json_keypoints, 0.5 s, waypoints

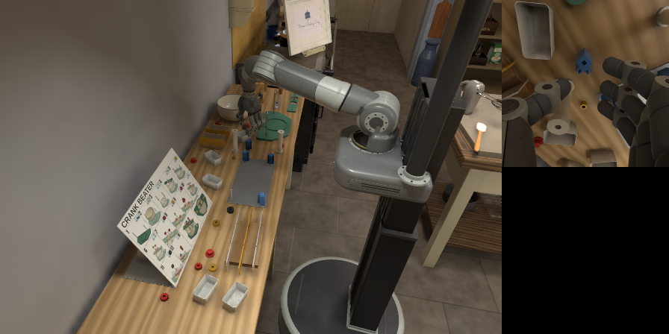R 596 -390 127, -1 1 -100, -90 44 1, 36, tips 0 -30 176, 30 29 178, 0 29 179, -30 29 178. Base. Camera 189 1060 1036, 21 -77 -61, -96 -27 1
{"arm": {"points": [597.1, -390.7, 247.0, 620.9, -401.9, 126.7, 570.7, -377.6, 127.4], "thumb": [0.0, -30.3, 176.0], "index": [30.3, 28.6, 178.2], "middle": [0.0, 28.8, 178.6], "ring": [-30.3, 28.5, 178.0]}, "base": [0.0, 0.0, 0.000]}

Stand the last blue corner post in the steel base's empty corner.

{"arm": {"points": [597.5, -391.4, 167.3, 622.7, -403.3, 47.2, 571.9, -378.2, 47.4], "thumb": [0.0, -30.2, 175.9], "index": [30.3, 28.4, 178.1], "middle": [0.0, 28.2, 178.6], "ring": [-30.3, 29.0, 178.0]}}
